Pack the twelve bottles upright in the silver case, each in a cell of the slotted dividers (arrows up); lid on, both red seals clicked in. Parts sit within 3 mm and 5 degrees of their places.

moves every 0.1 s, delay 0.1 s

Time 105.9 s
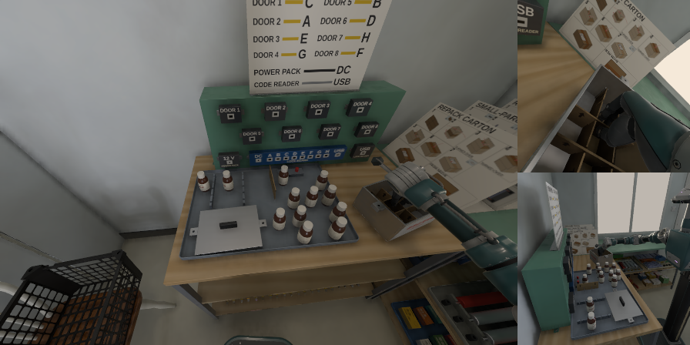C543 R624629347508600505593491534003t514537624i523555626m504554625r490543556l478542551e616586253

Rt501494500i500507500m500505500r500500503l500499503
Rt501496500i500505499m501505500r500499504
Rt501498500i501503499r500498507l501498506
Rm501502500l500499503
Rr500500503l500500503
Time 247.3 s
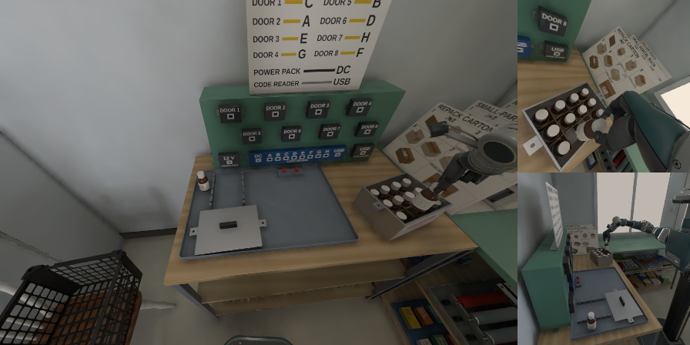C543 R623588330500600500573500568012t515528624i516564626m506545563r490543556l478542551e624555233

hold
hold
R499499499
hold
hold
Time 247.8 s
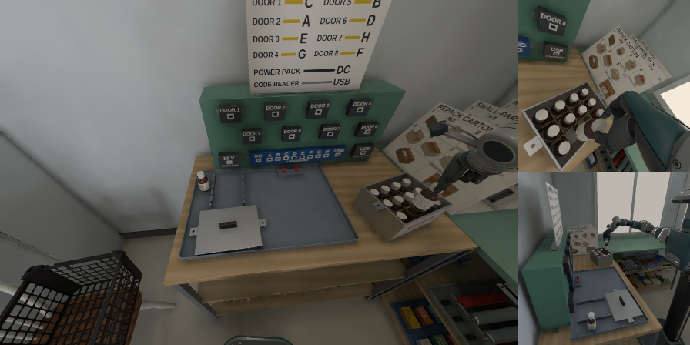C543 R623587330500600500574500568012t515528624i516564626m506545563r490543556l478542551e624555233

R499506499500500499500
R500515499
R500523499500500498500
R500528499t503522493
R499531499
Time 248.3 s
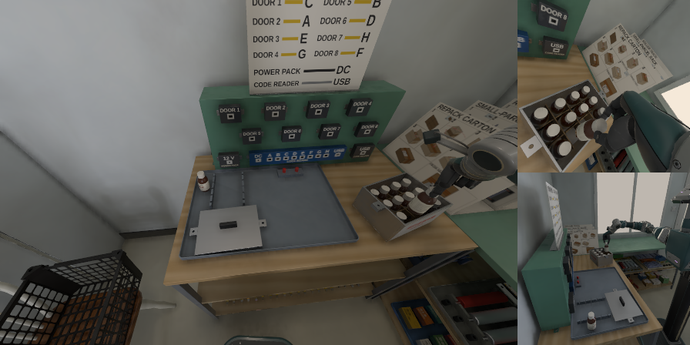C543 R623595331502600500574499568012t515528624i516564626m506545563r490543556l478542551e624556232

R499532499
R499531499
R499530499
R499524499
R499517498
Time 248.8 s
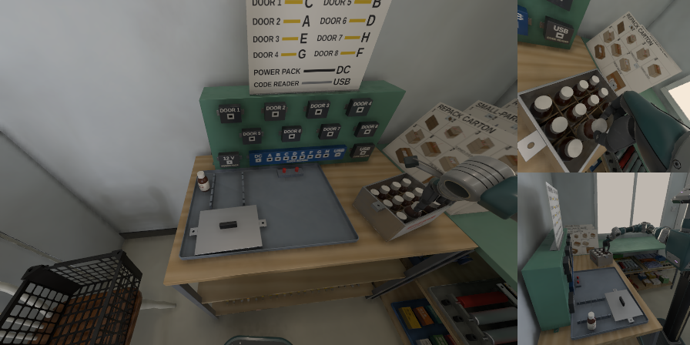C543 R623613331502600499574499568012t516528624i516564626m506545563r490543556l478542551e624557232

R499512498
R499508499
R499504499
hold
hold
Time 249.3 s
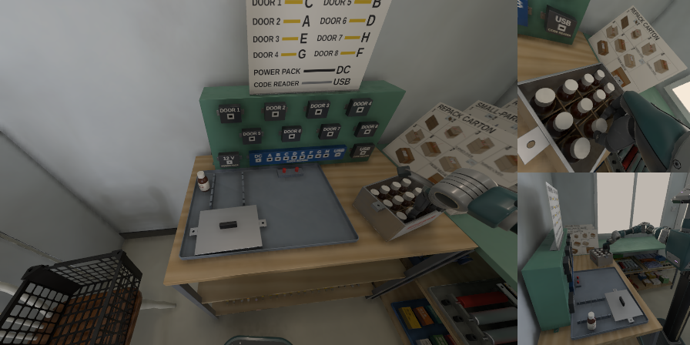C543 R623618331502600500574499568012t516528624i516564626m506545563r490543556l478542551e624557233

R499501499
hold
hold
R499499499
hold
hold
hold
R499499499
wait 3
Rt501516495i502484495
Rt500505499i500495499
Rt500499500i500501500
Rt500499500i500501500
Rt500498500i500502500
Rt500498500i500502500
Rt500497500i500503500
Ri500503500m500500501r500500501l500500501
Rt500499500m500499505r500500503l500499504
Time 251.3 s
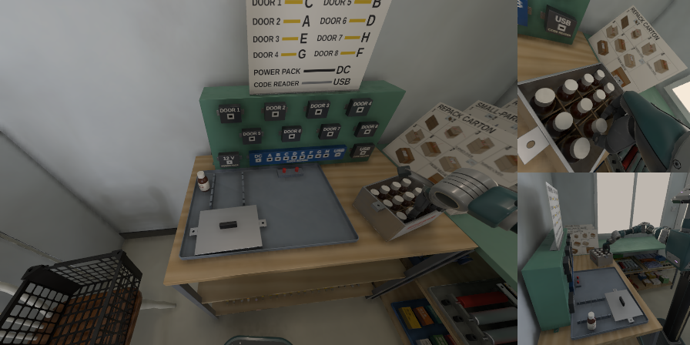C543 R623618331502600500574499568019t516523624i515569626m506545563r490543556l478542551e624557233

Rt500501500m500498507r501497505l500499503
Rm500498508r500498506l501498505
Rm500500506r500499503l500500503
R499498499t499500500r500500502l500500503
R498492499500498500500r500500502
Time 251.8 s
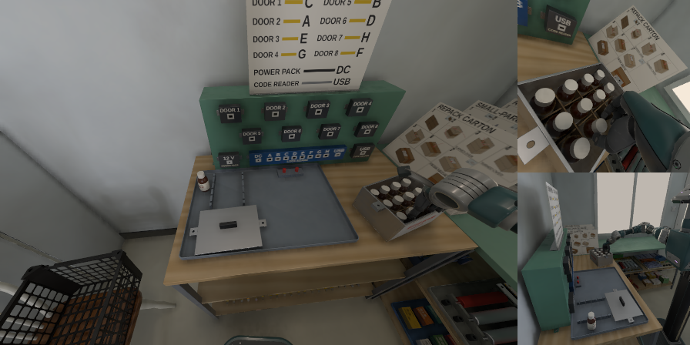C543 R623618331502600500574499568018t516524624i515571626m506543573r490540562l478540557e624557233

R497485499501496500500m500500501
R491478501501493500500m500500501r500500502l501500501
R482475504500491500500t500497500i500502499m500500501r500500502
R468480508500489500500t500495500i500504499r500500502
R456488510500487500500t500496500l500499501
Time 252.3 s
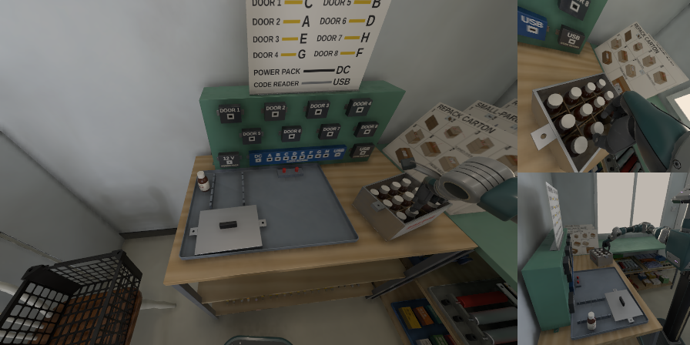C543 R616608333502600501563498577022t515521624i516572625m506544574r490540566l479540559e624557233

R450494511500487500500
R448498512500488500500
R447500513500488500500
R447500512500488501500e494494529
R447500512500488501500e493492531
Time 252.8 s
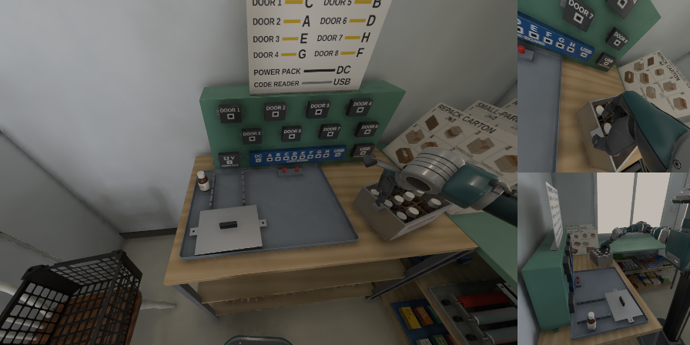C543 R588607339502600501544499590025t515519624i515575625m506544574r490540566l478539559e623554246

R447499512500488500500e492493532
R447500512500488500500e489495535
R447500512500489501500e487495535
R447500512500489501500e485493535
R448500512500488500500
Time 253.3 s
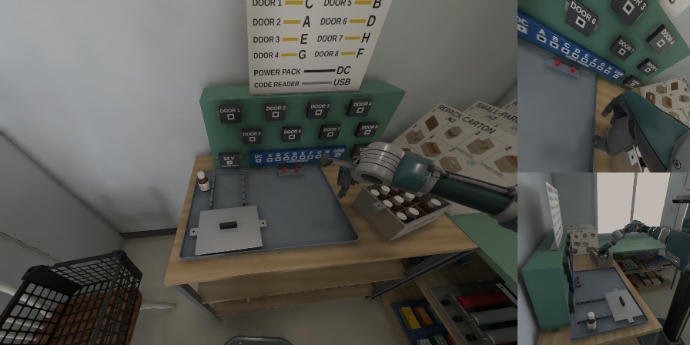C543 R560607346501600501523499597025t515519624i515575625m506544574r490540566l478539559e616550266

R448499512500488500500
R447500512500488501500
R447500512501488501500
R447500512501488500500e472497534
R447500511500488500500e471496532
